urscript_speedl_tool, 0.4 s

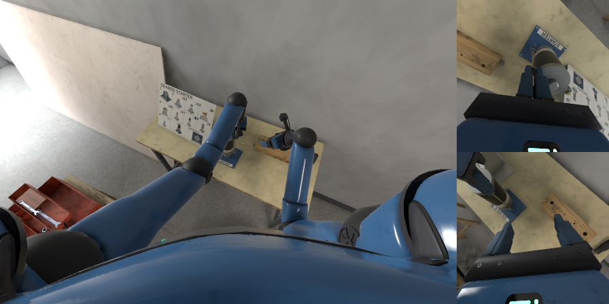R 196 630 442, -27 80 54, 88 -2 47, 80. L 36 681 503, 0 100 0, -100 0 6, 9. Base. Camera 922, 0 86 51, 100 0 0

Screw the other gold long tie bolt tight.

speedl(in_tool([0.000, 0.000, 0.000, 0.00, 0.00, 0.00]), a=5) # right
rq_move(39) # right
speedl(in_tool([0.000, 0.000, 0.000, -0.01, 0.01, 2.11]), a=5) # left
rq_move(255) # left
set_base([0.000, 0.000, 0.000])
